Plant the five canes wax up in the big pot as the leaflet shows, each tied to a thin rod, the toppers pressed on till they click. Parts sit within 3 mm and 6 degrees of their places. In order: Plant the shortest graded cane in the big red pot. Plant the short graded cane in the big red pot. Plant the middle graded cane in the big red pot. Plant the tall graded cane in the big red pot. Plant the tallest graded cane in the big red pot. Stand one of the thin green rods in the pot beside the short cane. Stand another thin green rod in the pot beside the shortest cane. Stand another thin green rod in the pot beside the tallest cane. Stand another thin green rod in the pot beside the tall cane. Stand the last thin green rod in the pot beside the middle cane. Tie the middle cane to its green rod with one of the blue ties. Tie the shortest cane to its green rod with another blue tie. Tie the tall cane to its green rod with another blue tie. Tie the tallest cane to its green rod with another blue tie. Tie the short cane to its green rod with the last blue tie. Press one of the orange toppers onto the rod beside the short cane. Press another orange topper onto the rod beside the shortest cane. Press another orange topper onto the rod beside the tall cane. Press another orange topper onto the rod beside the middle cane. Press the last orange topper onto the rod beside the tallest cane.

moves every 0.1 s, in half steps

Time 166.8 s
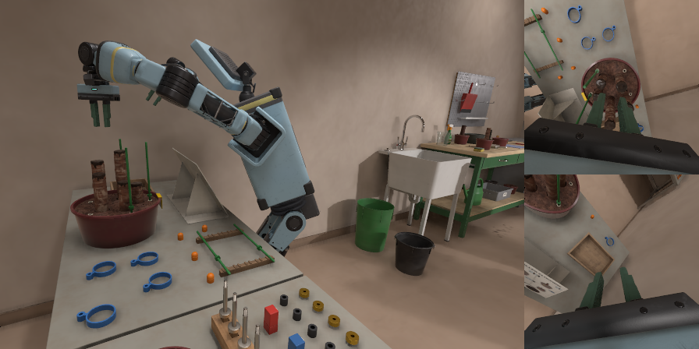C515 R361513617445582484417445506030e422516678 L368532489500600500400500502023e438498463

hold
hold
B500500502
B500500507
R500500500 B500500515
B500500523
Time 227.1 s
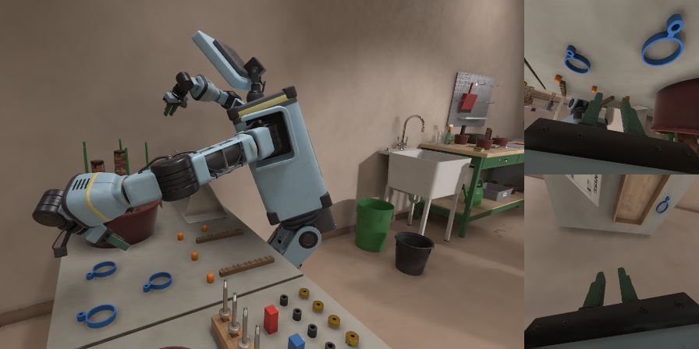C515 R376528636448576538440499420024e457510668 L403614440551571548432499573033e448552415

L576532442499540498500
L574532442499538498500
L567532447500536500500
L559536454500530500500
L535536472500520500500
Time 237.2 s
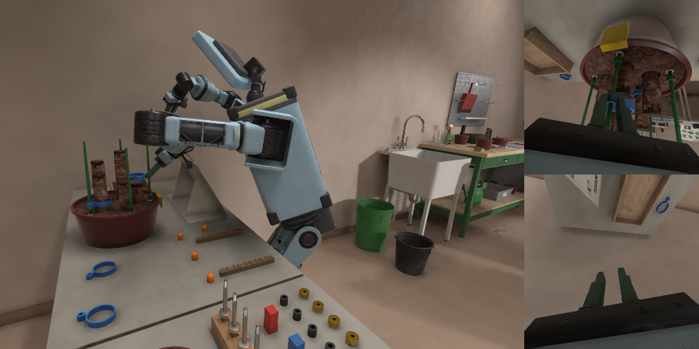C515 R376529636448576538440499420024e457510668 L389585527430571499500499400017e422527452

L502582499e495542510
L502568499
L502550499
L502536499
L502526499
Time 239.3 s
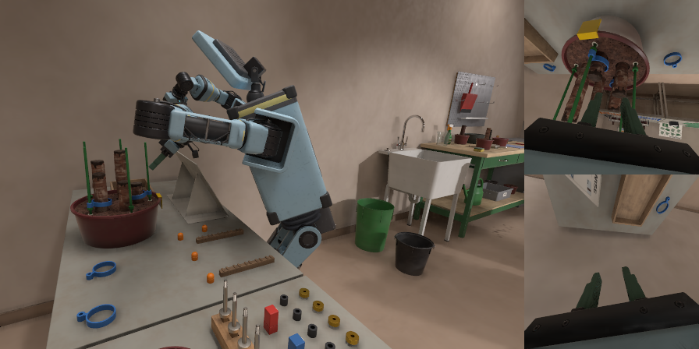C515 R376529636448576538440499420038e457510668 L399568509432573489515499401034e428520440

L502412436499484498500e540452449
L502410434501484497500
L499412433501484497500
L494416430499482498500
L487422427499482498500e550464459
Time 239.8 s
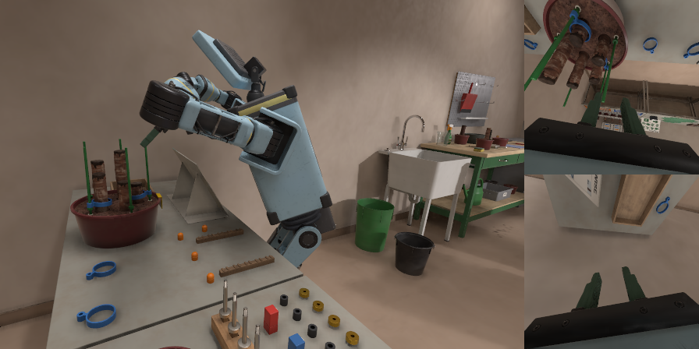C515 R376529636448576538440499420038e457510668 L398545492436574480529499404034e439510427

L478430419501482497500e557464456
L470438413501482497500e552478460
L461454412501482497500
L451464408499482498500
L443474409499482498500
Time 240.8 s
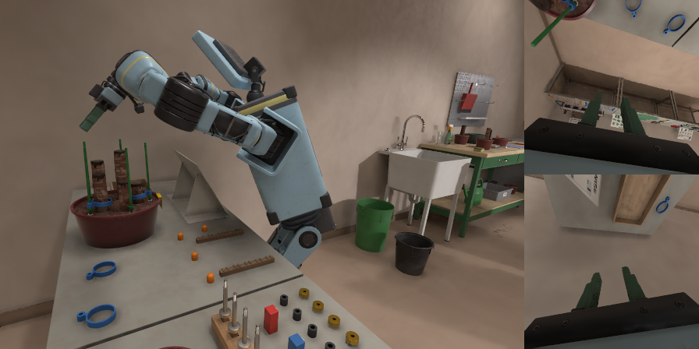C515 R376528636448576538440499420038e457510668 L375530451447577465554499416034e453509414

L487502485
hold
hold
hold
hold
hold
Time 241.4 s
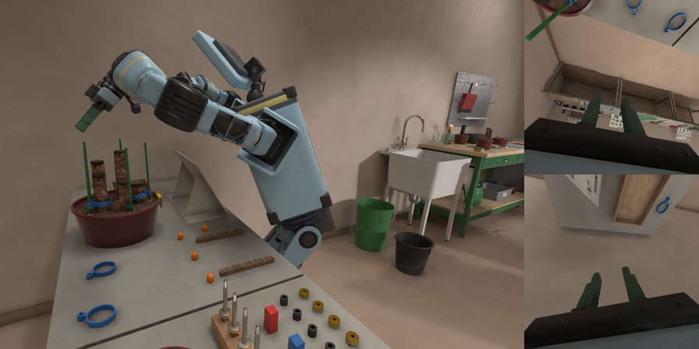C515 R376529636448576538440499420038e457510668 L373530449447577464555499417034e453509414

B500498505
B500495513
B500492523
B500488532
B501485541
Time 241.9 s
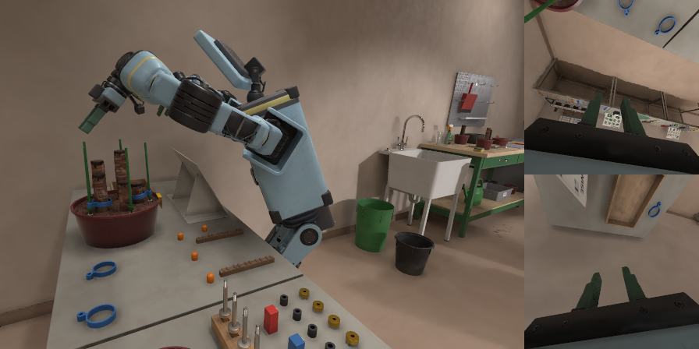C515 R369528629445576534446499416038e449510667 L380530442450577460561499421034e461509414

B501482549
B501480557
B501478564
B501476569
B501474574
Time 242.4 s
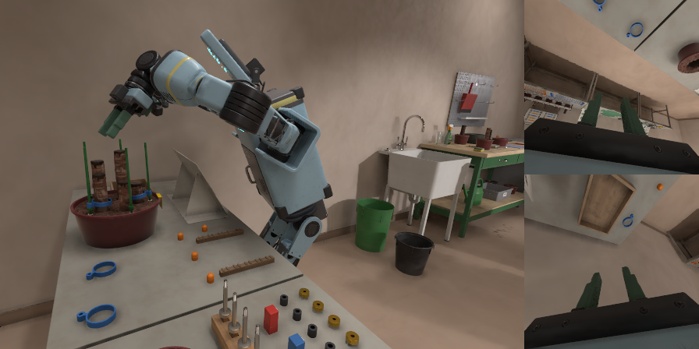C515 R353528608439576522465499406038e422510660 L402530427459577451576499435034e489509416

B501473578
B502472581
B502471582
B502471582
B501471581
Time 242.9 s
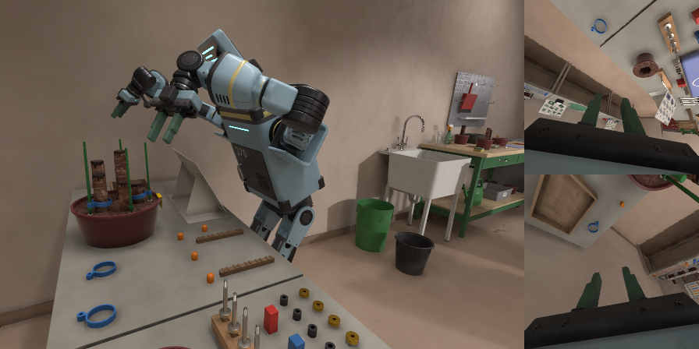C515 R338529568436576501497499400038e389510642 L443530413477577440593499463034e525509428

B501472580
B501473577
B502475572
B502476567
B501478562
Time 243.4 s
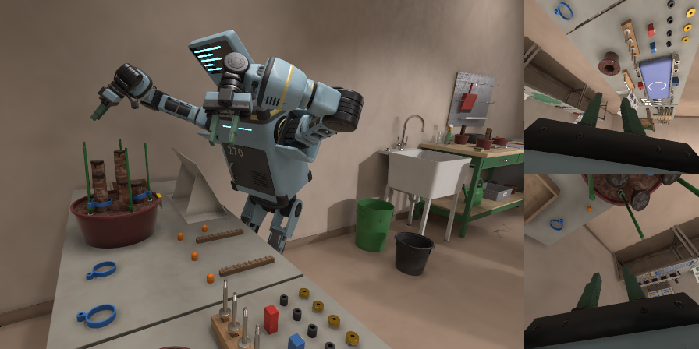C515 R335529533438576484524499403038e364510617 L478530411494577437599499490034e554509449

B500481555
B500484546
B500487538
B500490529
B500493519
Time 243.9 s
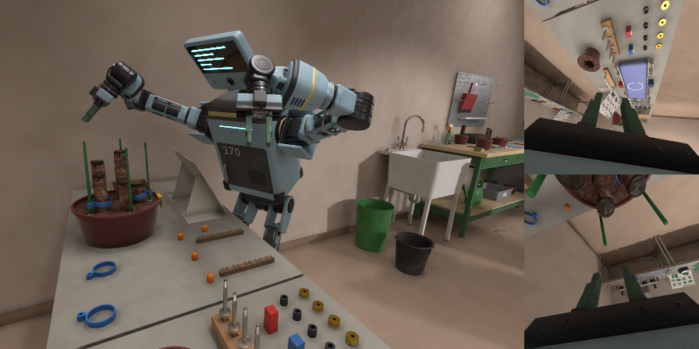C515 R338529514441576475538499407038e353510600 L498530415504577436600499505034e568509465

B500497510
hold
hold
hold
hold
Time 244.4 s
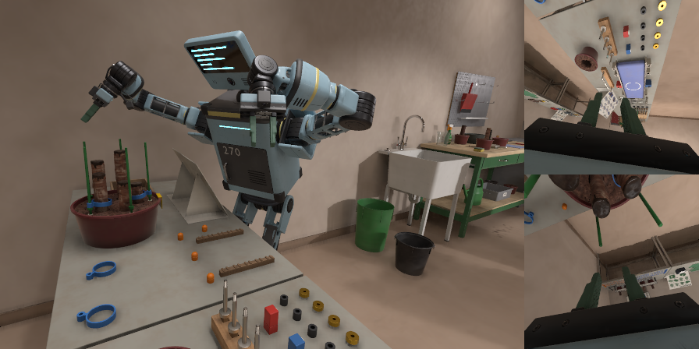C515 R339528512441576474539499408038e352510598 L499530415504577436600499506034e569509467

R497500503
R482500514500506500500
R461500529500516500500
R435500546501524502500
R419502560499532503500
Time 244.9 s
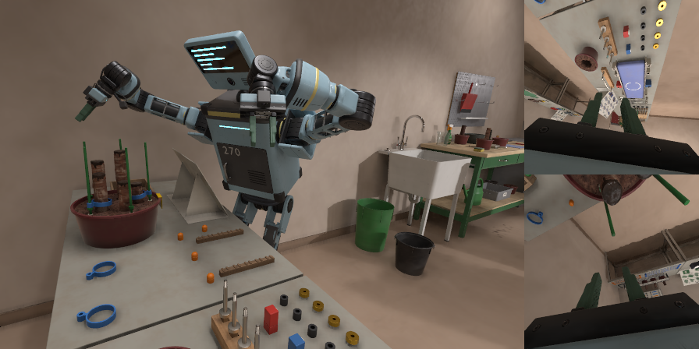C515 R328529520437576482527499404038e352511601 L499530415504577436600499506034e569509467

R411506571499536503500
R414512572501536502500e497510535
R420522570501538502500
R428532570501538502500
R437546566501538504500
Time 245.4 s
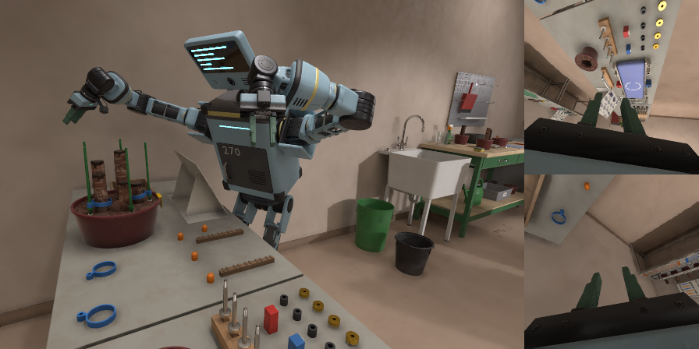C515 R309533537434575502496499400038e350515609 L499530415504577436600499506034e569509467

R444554567501538504500
R454568565501538502500
R463576562501538502500
R474586557501538504500
R482592554501536502500e497524511
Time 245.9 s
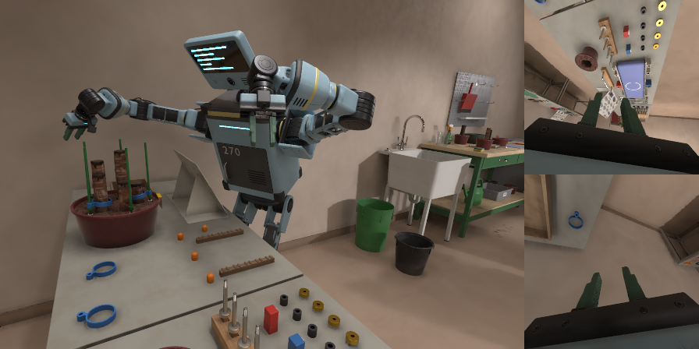C515 R297555556438573528458499409038e349523614 L499530415504577436600499506034e569509467

R486596553501534502500e498522513
R488598554501536502500
R489600552503536501500
R489596552501534502500
R489598552501534502500
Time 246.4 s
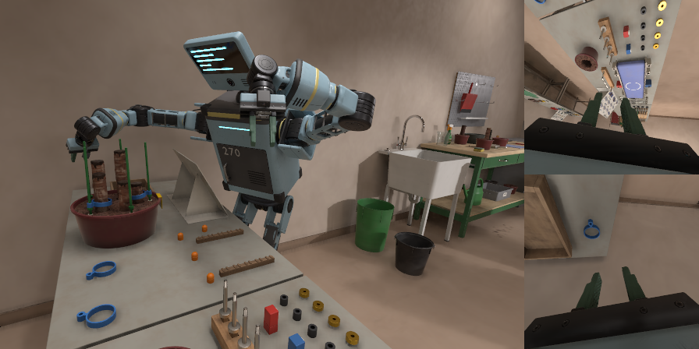C515 R294581570449572547431499428038e349531616 L499530415504577436600499506034e569510467

R489596552503536501500
R491596549502534499500
R491598549500534500500e499526477
R491598551501534502500
R492596547501534502500
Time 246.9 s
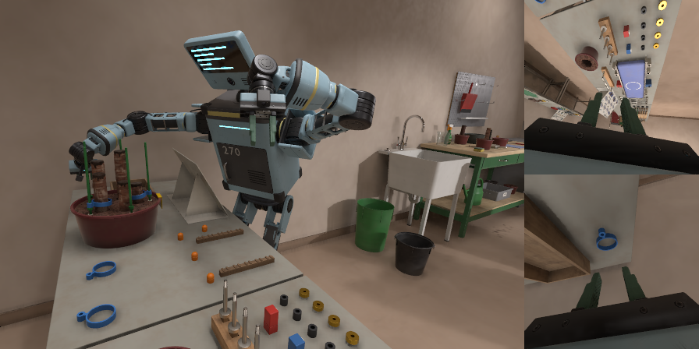C515 R292605582465571561413499451038e348539611 L499530415504577436600499506034e569509467

R493592544503530501500
R492580534500524500500
R496562520500514500500
R498544507500506500500
R500522500
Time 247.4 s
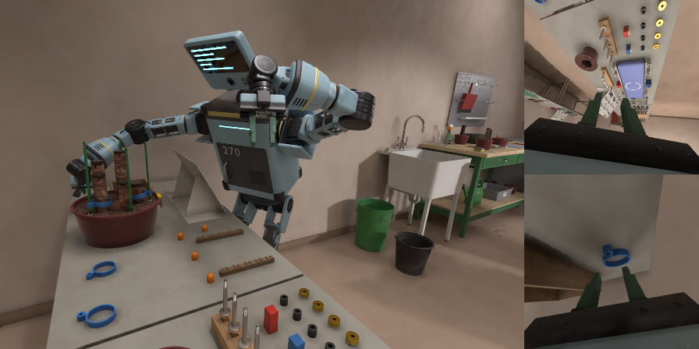C515 R290625590477570567405499468038e349549602 L499530415504577436600499506034e569509467

hold
hold
hold
R498512501
R498526501
R498538501
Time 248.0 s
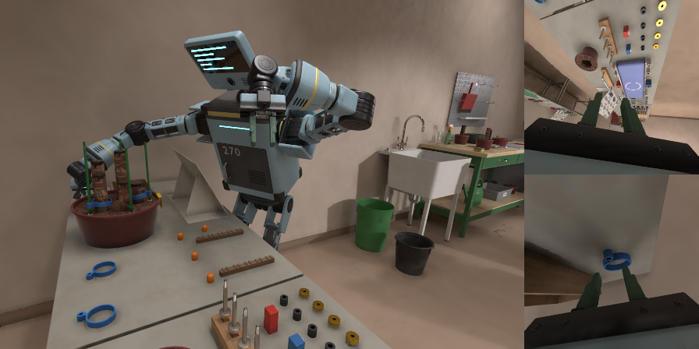C515 R290628590477570567405499468038e350551601 L499530415504577436600499506034e569509467

R498542501
R500536500
R500524500
R499512498
hold
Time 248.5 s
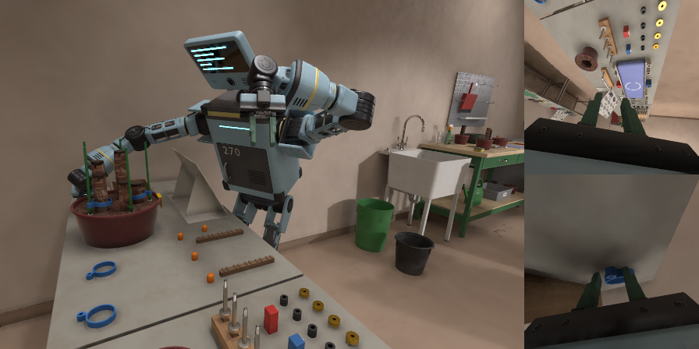C515 R290636590477570567405499468038e352556597 L499530415504577436600499506034e569509467

hold
R500498500500500500462
hold
hold
hold
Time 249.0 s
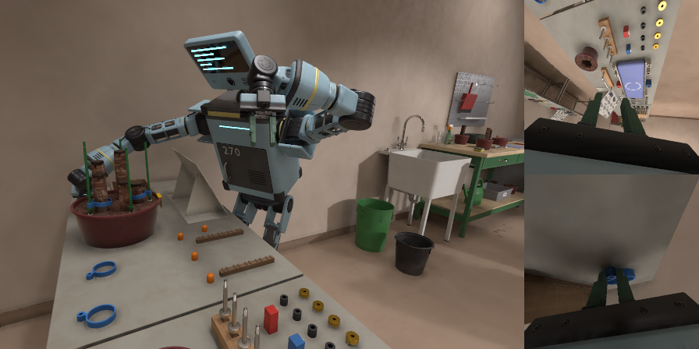C515 R290635590477570567405499468017e352556597 L499530415504577436600499506034e569509467

R500498500
R500484500
R500468500e492472513
R500452500
R500446500
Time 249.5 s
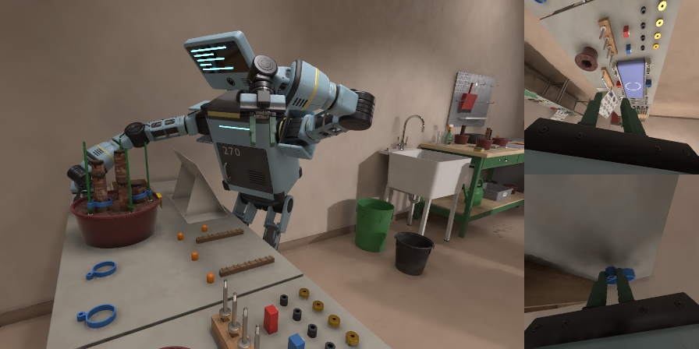C515 R290629590477570567405499468017e350551600 L499530415504577436600499506034e569509467

R501454502
R501468502
R500484500
hold
hold
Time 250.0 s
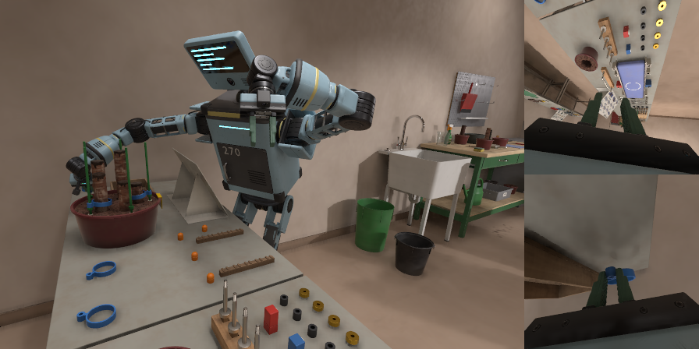C515 R290622590477570567405499468017e349547603 L499530415504577436600499506034e569509467

R489496487497494503500
R477492474492486507500
R463486457489478512500
R452482448486472515500
R447480439484470516500
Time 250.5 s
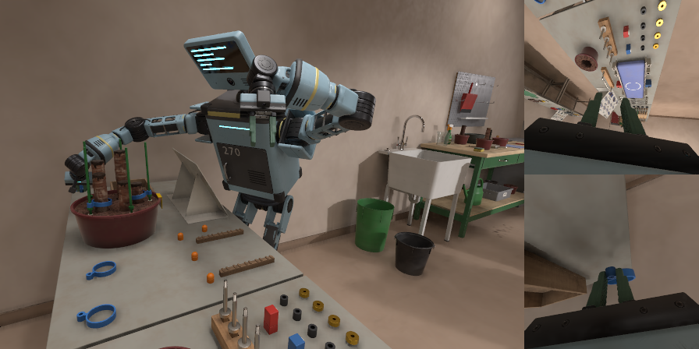C515 R282619582462573557411489455017e349546603 L499530415504577436600499506034e569509467

R449478439484470516500
R450476436484468516500e499484498
R452474436482468516500
R456470434484468516500
R460468435486468515500
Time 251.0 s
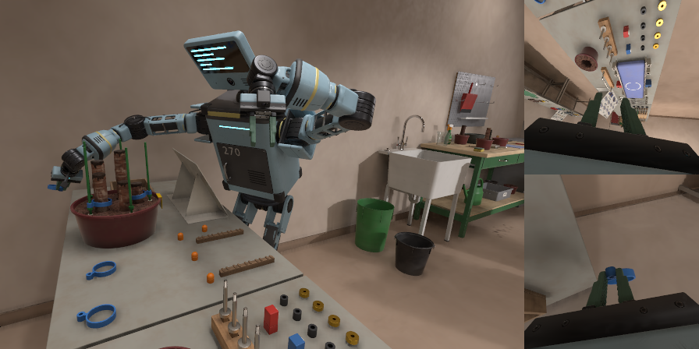C515 R269612565439572532430470435017e349543602 L499530415504577436600499506034e569509467

R463464432487466517500
R465462431487466517500
R470458432487466517500
R473456431488466516500
R478452431488466516500e500484500
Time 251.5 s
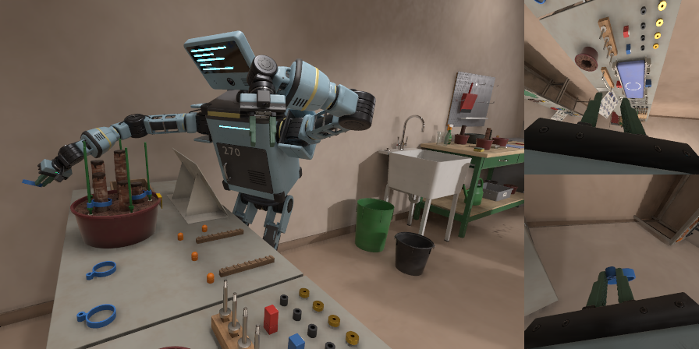C515 R260602547423563503459453422017e348542602 L499530415504577436600499506034e569509467

R484452430490466516500
R488450430491466518500
R493452433491466518500
R498446435493466517500
R502446436493466517500
